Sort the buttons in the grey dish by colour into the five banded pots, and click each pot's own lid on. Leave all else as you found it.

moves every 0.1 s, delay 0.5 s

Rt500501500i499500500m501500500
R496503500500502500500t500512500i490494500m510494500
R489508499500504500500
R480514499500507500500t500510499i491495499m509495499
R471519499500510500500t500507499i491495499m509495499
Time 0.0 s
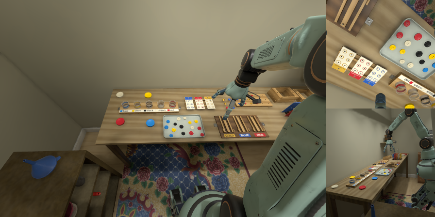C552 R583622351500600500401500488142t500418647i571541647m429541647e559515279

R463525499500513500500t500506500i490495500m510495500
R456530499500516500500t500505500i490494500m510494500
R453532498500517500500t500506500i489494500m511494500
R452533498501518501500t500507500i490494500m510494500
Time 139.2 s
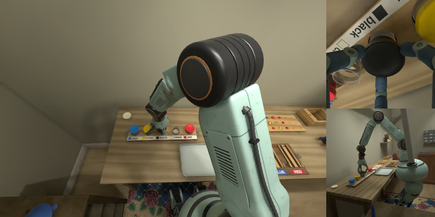C552 R498665341509599512462493592051t500469646i532518646m472518646e521530295

R500503500494500505500
hold
R500501500499500501500
hold
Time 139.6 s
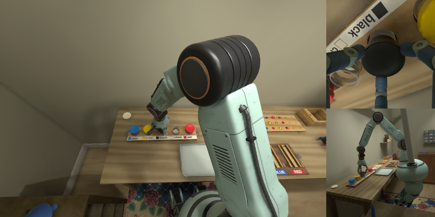C552 R499666342507599509462495592051t500470646i532518646m472518646e522531296

hold
R500505500
R500509500
R500512500
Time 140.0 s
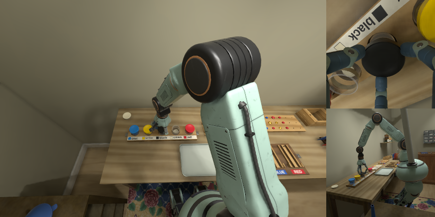C552 R499667342500600500463500593051t500470646i532519646m472518646e524533299

R500515500
Rt500529486i461477478m537477478
hold
R500504500
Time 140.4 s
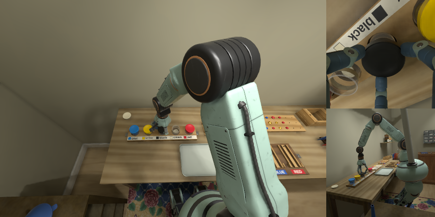C552 R499667342500600500463500593051t500470646i532519646m472518646e524533299

R500498500
R500495500
R500492500
R500494499
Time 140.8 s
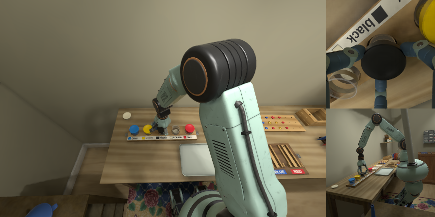C552 R499669342500600501463499593051t500470645i532518646m471517645e524534301

hold
hold
hold
R500504500t500516494i478488492m521488491
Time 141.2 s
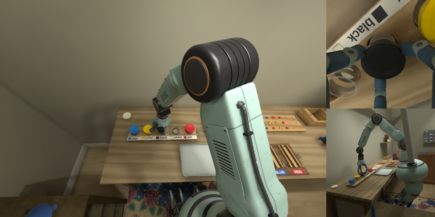C552 R499668342500600500463500593051t500470645i532518646m471516646e525533299

R500508500t500499500i499500500m501500500
R500507500t500498500i502501500m498501500
Rt500496500i503501500m497502500
Rt500493500i505503500m495503500
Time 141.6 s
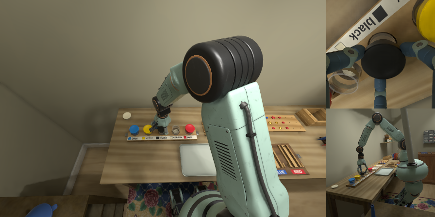C552 R499666342500600500462500593051t500470645i532518646m471516646e525532299

R500499501t500492501i505503500m495503500
R499494501i502501500
R498489501i499500500
R494482504m500501500
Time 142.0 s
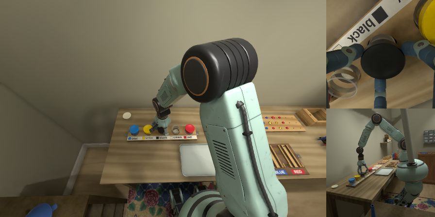C552 R499669342500600500463500593056t500467645i534519646m469518646e524534300

R487477508500499500500
R474479516
R463485523500498500500
R455493529500497500500
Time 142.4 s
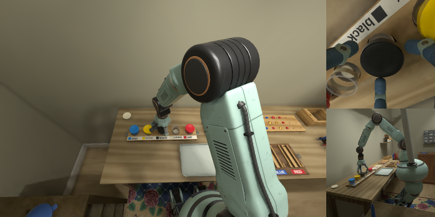C552 R499667342500600500463500593068t500459646i538521646m464520646e524533299

R452498530
R452500530500498500500
R452500531500497500500
R453500530
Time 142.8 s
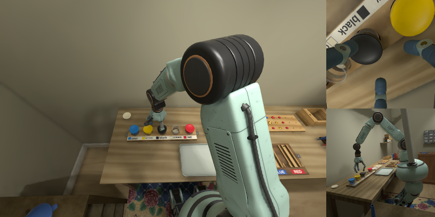C552 R491658347500600500461500592068t500458646i537521646m464521646e523531297

R455500529501498501500
R461500525501498501500
R469500520
R477500514501499501500
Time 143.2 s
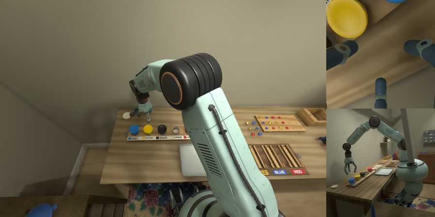C552 R473657358501600500458501591068t500458646i537521646m464521646e514542302

R485500510
R493500506
R498500502
hold
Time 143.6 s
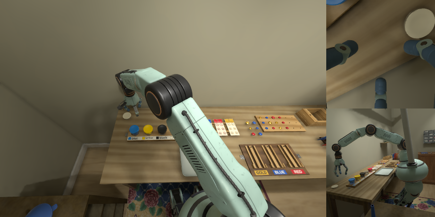C552 R452657371501600499455501589068t500458646i537521646m464521646e503560308

hold
B500502500
B501509500
B503517500
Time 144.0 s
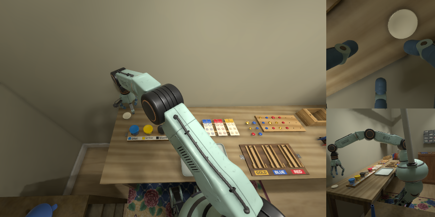C552 R447657375500600500455500589068t500458646i537521646m464521646e499570310

B504524500
B504525500
B503521500
B502512500
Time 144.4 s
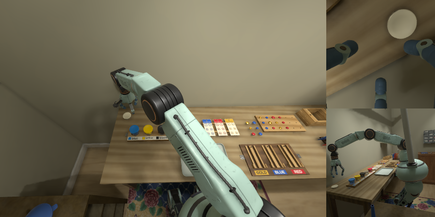C552 R446657375500600500455500589068t500458646i537521646m464521646e499570310

hold
hold
hold
hold
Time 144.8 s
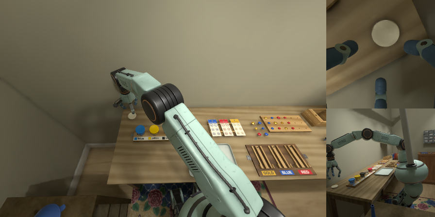C552 R447657375500600500455500589068t500458646i537521646m464521646e499569310

hold
hold
hold
R500508500
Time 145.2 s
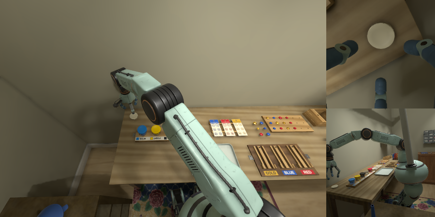C552 R446657375500600500455500589068t500458646i537521646m464521646e498570310

R500517500
R500525501
R500529501
R499530500
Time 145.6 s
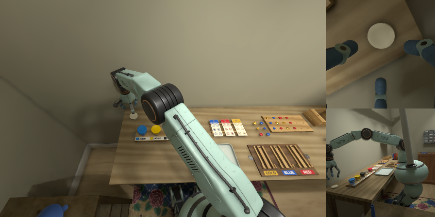C552 R447657375500600500455500589068t500458646i537521646m464521646e499570310

R500529500
R500526500
R500521500
R500514500
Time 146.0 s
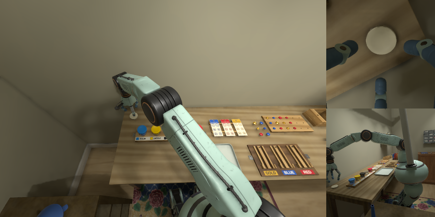C552 R447665375500600500455500589068t500458646i537521646m464521646e498573311

R500508501
R500504500
hold
hold
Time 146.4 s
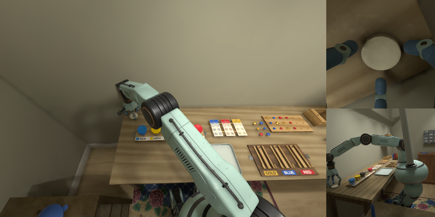C552 R447676375500600500455500589068t500458646i537521646m464521646e497581312

R500501500t500505500i496498500m504498500
R500500500
hold
R500501499t500505500i496498500m504498500
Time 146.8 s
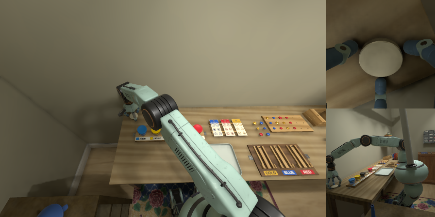C552 R446680375500600500455500589068t500458646i537521646m464521646e497584313

Ri496498500m504498500
Rt500505500m504498500
Rt500505499i494496499m506496499
Rt500517494i478487492m521487492
R500496500t500528487i465479481m534480481
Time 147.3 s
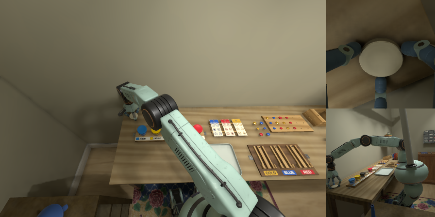C552 R447680375500600500455500589060t500463646i533519646m467519646e497584313

R500489500t500531485i462478477m538478477
R500477500m537479478
R502468500
R510461497t500529487
R520458493
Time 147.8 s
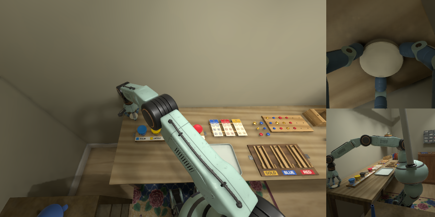C552 R447680375500600500455500589053t500467646i530518646m470517646e497583313

R536467487
R549482483
R556492481
R556498481
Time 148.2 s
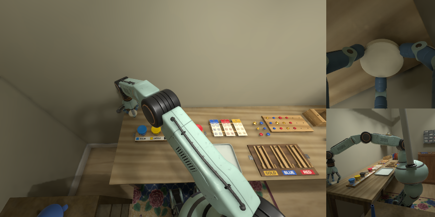C552 R447671375500600500455500589051t500468645i530518646m471517646e498577312

R556500480
R556501480
R556501481
R557500481
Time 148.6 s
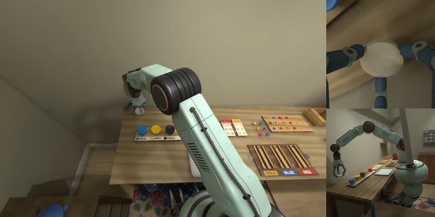C552 R461658370499600501455499589051t500468645i530518646m471517646e507554308

R556500480
R556500480
R556500481
R553500482
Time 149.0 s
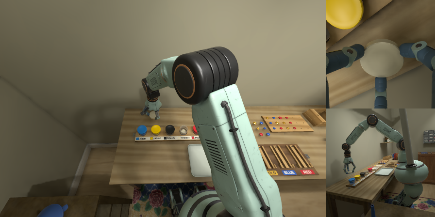C552 R489657361499600501455499589051t500468645i530518646m471517646e520539303

R545501484
R536501487
R525502492
R516504495
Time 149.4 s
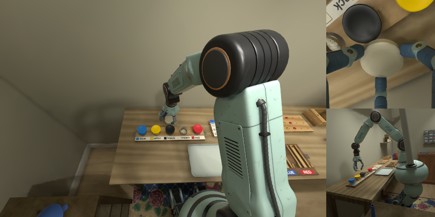C552 R513657352499600500455499589051t500468645i530518646m471517646e532530299

R507503497
R502501499
hold
hold
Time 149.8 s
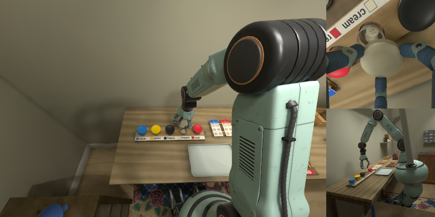C552 R531657346499600500455499589051t500468645i530518646m471517646e541525295

R496508493503500497500i463477477m538480478
R493515487506500495500
R493515488509500494500
R496511494509500494500
R498508498506500497500
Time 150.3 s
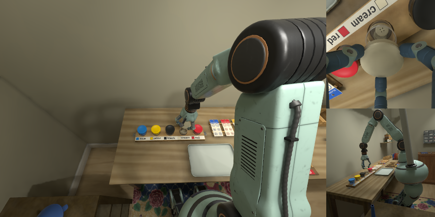C552 R534658345500600500455500589051t500468645i530518646m471517646e543525295

R499506500
R502504503499500501500
R504502505498500501500
R504502505495500503500
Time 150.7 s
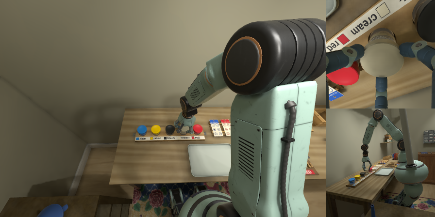C552 R533663341506599508455496589051t500468645i531518646m471518646e540525295

R502502503492500505500
R501503501492500505500i461478477m536478478
R500503500494500504500
R499502500496500503500
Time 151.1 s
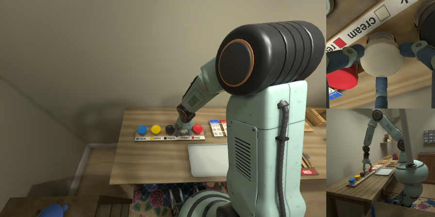C552 R532666341508599513454492589051t500468645i531518646m471518646e538526296

hold
hold
R500505500
R500510500
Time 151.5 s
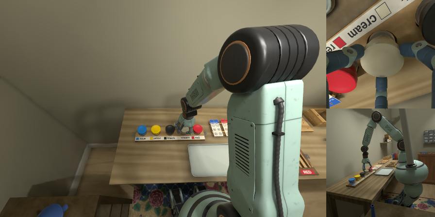C552 R533667342503600504455498589051t500468645i531518646m471518646e541528299

R500512499
R500514499i463478478
R500514499
R500510500
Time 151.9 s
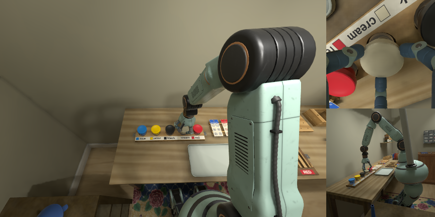C552 R533667342500600500455500589051t500468645i530518646m471517646e541529300

R500503500
R500498500
R500494500
R500491499
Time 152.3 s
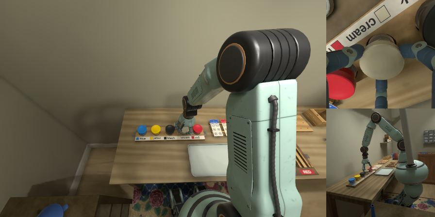C552 R533669343500600500455500589051t500468645i529518645m471519645e541530302

R500494499
hold
hold
R500505500t500523491i471484487m528482486
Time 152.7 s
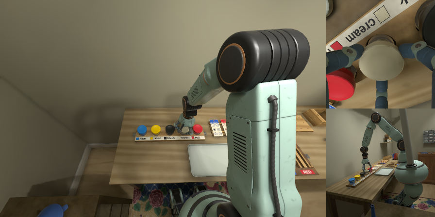C552 R533669342500600500455500589051t500468645i529517645m471519646e541530301

R500509500t500508498i489494497m511493497
R500507500t500499500i501500500m499500500
Rt500497500i502501500m498501500
Rt500496500i503502500m496502500
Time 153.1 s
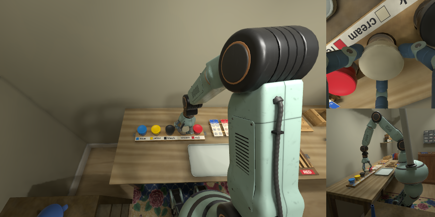C552 R533666342500600500455500589051t500468646i529517645m471519646e541528299

R500500500t500494500i505503500m495502500
R500494500t500494500m495501500
R500487500t500496501i503502501m497500501
R500476500
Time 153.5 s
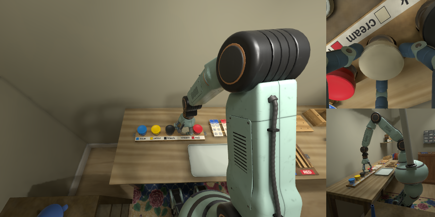C552 R533669342500600500455500589054t500466646i531518646m470519646e541530301

R501467498
R502458489
R504455478
R505466470
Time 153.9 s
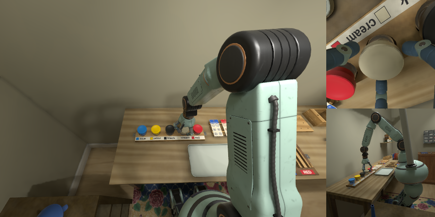C552 R533668342500600500455500589065t500460646i535520646m465521646e541529300

R506483466
R505494472
R504498482
R502500491
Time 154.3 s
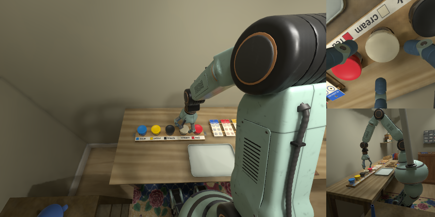C552 R533655340500600500455500589069t500458647i537521647m464521647e543521290

hold
hold
hold
R500500500
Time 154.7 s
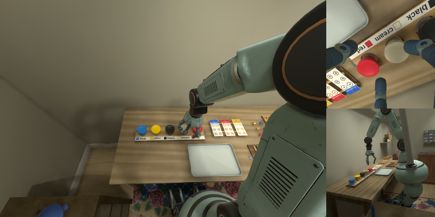C552 R536645327500600500455500589068t500458647i537521647m464521647e546513276

hold
hold
hold
hold
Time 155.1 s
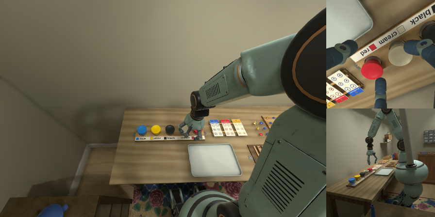C552 R536645325500600500455500589068t500458647i537521647m464521647e546512274

hold
hold
hold
hold
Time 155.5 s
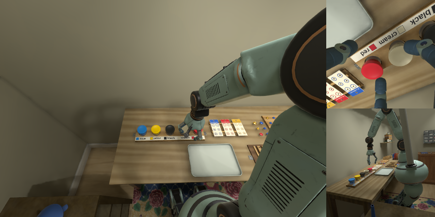C552 R536645325500600500455500589068t500458647i537521647m464521647e546512274

hold
hold
hold
hold
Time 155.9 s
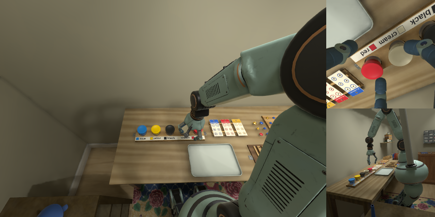C552 R536645325500600500455500589068t500458647i537521647m464521647e546512274

done
